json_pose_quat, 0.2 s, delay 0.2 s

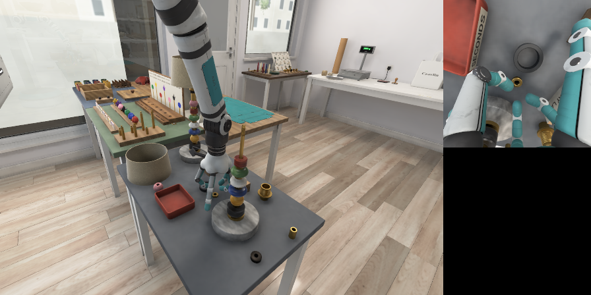R 585 197 39, 0 0 -100, 88 -48 0, 31, tips 0 -23 132, 113 -36 129, 13 19 133, -14 19 133, -113 -37 129. Base. Camera 241 -292 528, 53 71 -48, 81 -58 4
{"arm": {"position": [0.585, 0.197, 0.039], "rotation": [0.001, 0.861, 0.509, -0.001], "gripper": 0.031, "thumb": [0.000, -0.023, 0.132], "index": [0.113, -0.036, 0.129], "middle": [0.013, 0.019, 0.133], "ring": [-0.014, 0.019, 0.133], "little": [-0.113, -0.037, 0.129]}, "base": [0.000, 0.000, 0.000]}

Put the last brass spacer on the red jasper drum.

{"arm": {"position": [0.585, 0.197, 0.029], "thumb": [0.000, -0.024, 0.132], "index": [0.112, -0.037, 0.129], "middle": [0.014, 0.019, 0.133], "ring": [-0.014, 0.019, 0.132]}}
